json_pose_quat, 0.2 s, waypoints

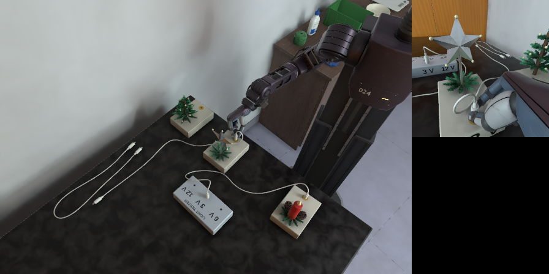R 286 -377 1064, 55 32 -77, 56 -82 6, 1, tips 14 30 104, 14 49 107, 6 38 53, -9 36 47, -18 35 43. Base. Camera 964 -133 2071, -50 -28 -82, -49 87 0
{"arm": {"position": [0.286, -0.377, 1.064], "rotation": [0.073, -0.897, -0.287, -0.329], "gripper": 0.001, "thumb": [0.014, 0.030, 0.104], "index": [0.014, 0.049, 0.107], "middle": [0.006, 0.038, 0.053], "ring": [-0.009, 0.036, 0.047], "little": [-0.018, 0.035, 0.043]}, "base": [0.000, 0.000, 0.000]}

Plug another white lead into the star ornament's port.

{"arm": {"position": [0.285, -0.376, 1.059], "rotation": [0.076, -0.898, -0.286, -0.326], "gripper": 0.000, "thumb": [0.014, 0.051, 0.096], "index": [0.018, 0.025, 0.096], "middle": [0.006, 0.037, 0.053], "ring": [-0.009, 0.037, 0.047]}}
